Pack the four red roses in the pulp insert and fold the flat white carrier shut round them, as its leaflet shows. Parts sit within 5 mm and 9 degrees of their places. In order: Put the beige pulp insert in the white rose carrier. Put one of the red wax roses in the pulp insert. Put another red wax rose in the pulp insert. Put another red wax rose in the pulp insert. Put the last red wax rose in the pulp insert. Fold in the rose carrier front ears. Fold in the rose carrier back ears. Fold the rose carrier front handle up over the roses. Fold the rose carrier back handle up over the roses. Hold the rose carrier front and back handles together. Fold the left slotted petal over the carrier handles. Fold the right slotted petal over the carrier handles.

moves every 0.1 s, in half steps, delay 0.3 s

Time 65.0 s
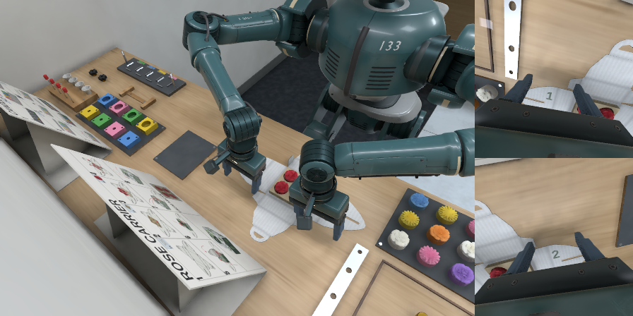C549 R487662366490599507422488562080e469591431 L530660329509599492423512563081e598589323

R488514510 L513514492
R494516506 L508516496
R499514502 L503516499
R500510500 L500510500
hold
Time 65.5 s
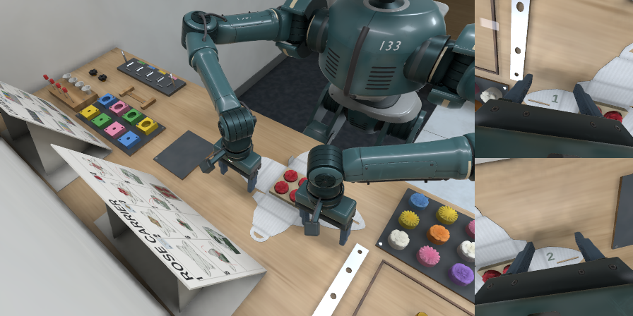C549 R484663369491599508422488562080e467592434 L533662327509599492423512563081e601590322

hold
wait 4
R501500498 L500500500500498500500
R501502498498500499500 L503502499
R501502496497498501500 L506502500500498500500
R501502496 L506502500500498500500
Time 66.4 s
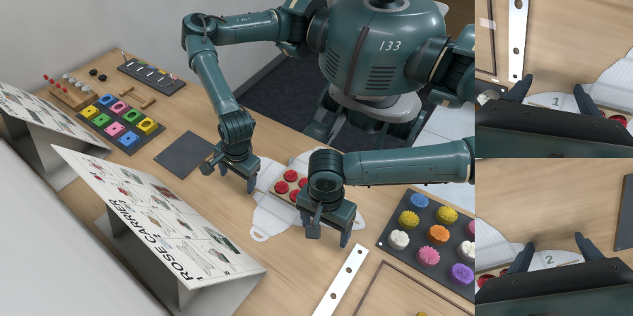C549 R483666369491599508422488562080e467593434 L534664327509599492423512563081e601591322

R501502496 L505502498500498500500
hold
R500502500
R502502501 L499500502
R504502499 L497500503
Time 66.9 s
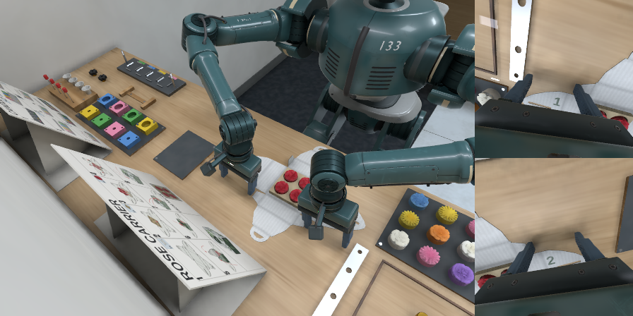C549 R484666368490599507422488561080e467593433 L535664326509599492422512561081e602591321

R506502496 L494500504
R508502494 L494500506
R508502494 L494502506
R506502496 L495502502
hold
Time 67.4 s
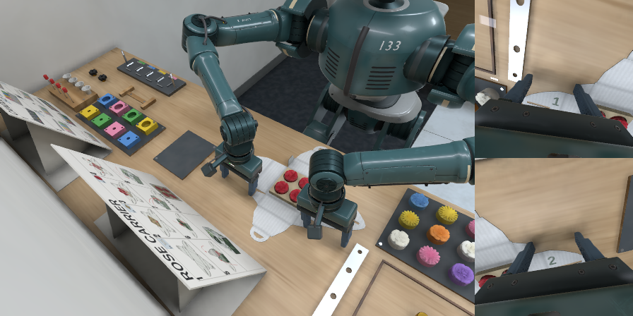C549 R484666367490599507422488561079e468593433 L534664327509599492422512561081e602591321

hold
R503502499
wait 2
R503498499 L500498500
R503494499 L499494502
R503490499 L497490501
R503488497 L497488503
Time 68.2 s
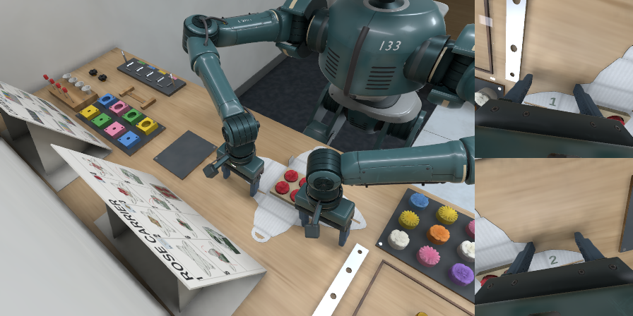C549 R485666367490599507422488561079e468593432 L533665328509599492422512561081e601592322

R503488497 L497488503
R504488495 L494488504
R506488496 L494490504
R508490496 L494490504
R506494496 L494492504
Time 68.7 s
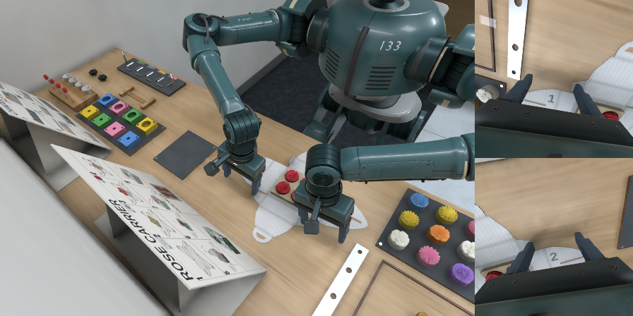C549 R486663366490599507422488561080e469592431 L533662328509599492422512561081e600590322

R501496498 L497496501
R492500506501498498500 L508500494
R483504513 L517504487
R485510514 L518510485
R488514509 L512514490
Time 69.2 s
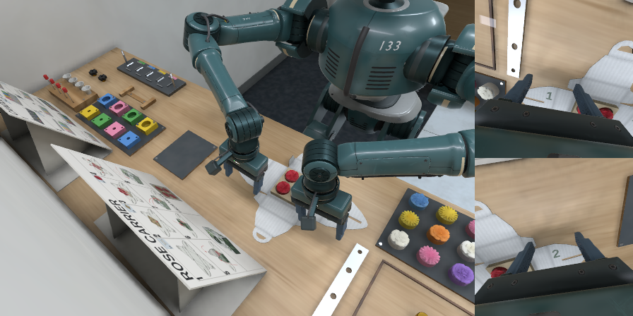C549 R487662365490599507422488561080e469591430 L532660329510599492422512561081e599590323

R494516504 L506516496
R497514501 L503516499
R500510500
hold
L500500500
